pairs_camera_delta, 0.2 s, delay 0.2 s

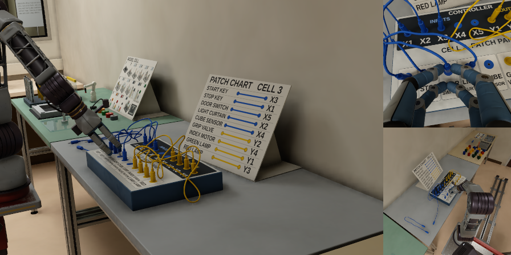R -250 63 1600, 59 71 38, 31 24 -92, 9, tips 18 -11 147, 18 13 147, -18 6 146, -18 -7 146. Base. Camera 510, -6 -97 -23

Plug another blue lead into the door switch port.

position x=+1 y=+9 z=+2 grip=-9 thumb thumb_x=+0 thumb_y=+5 thumb_z=-2 index index_x=+0 index_y=-6 index_z=-2 middle middle_x=+0 middle_y=-4 middle_z=-1 ring ring_x=+0 ring_y=+3 ring_z=-1
